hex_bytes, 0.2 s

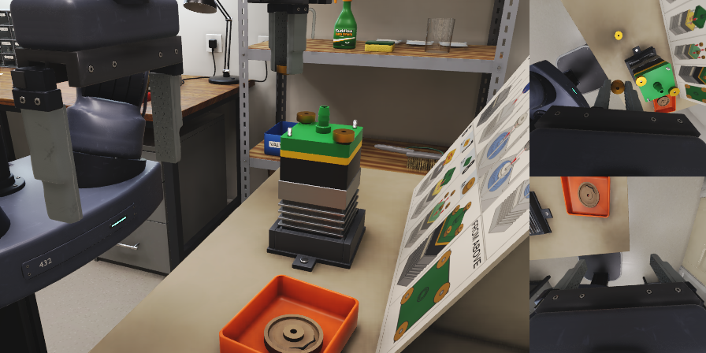R -105 124 324, 0 100 0, -37 0 -93, 110. L 29 86 621, 0 100 0, 60 0 -80, 23. Camera 301, 0 37 93, 100 0 0

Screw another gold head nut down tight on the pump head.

80080080080080080000B8439CE7278067FD28AFF1
